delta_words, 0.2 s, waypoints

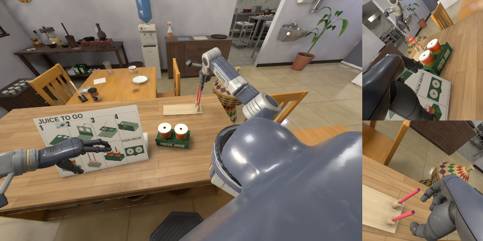R 129 402 694, 0 100 0, 6 0 100, 28, tips 15 17 124, 15 77 126, 6 44 74, -10 40 66, -21 39 60. L -313 412 201, 26 94 22, -72 35 -61, 96, tips 15 12 123, 23 -105 124, 6 -106 126, -10 -40 66, -22 -39 59. Base. Head -43 46. Camera 625, 0 72 69, 100 0 0

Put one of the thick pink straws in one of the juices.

R right 1 down 12 away 3 close 7t500505500i500494499m500500500r500500500l500500500 L right 0t500499501i500500500m500500500r500501499l500500499 B500500500 E501500
